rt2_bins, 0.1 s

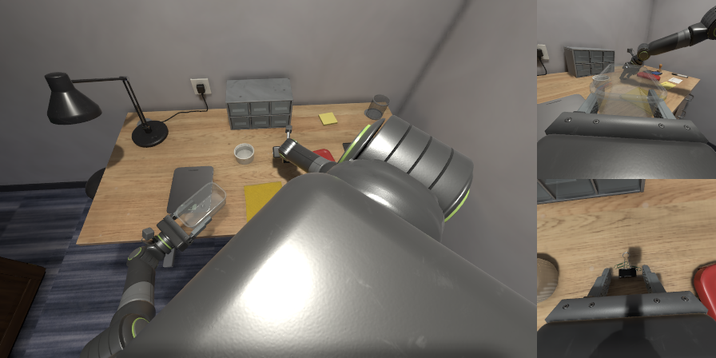R 469 -580 749, 40 -41 -82, -71 -70 0, 56. L 470 -130 866, 0 -100 0, -100 0 0, 77. Camera 101 -55 1547, 35 -40 -85, -75 -66 0

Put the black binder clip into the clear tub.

0 128 127 128 128 128 128 136 128 128 128 128 128 128 162
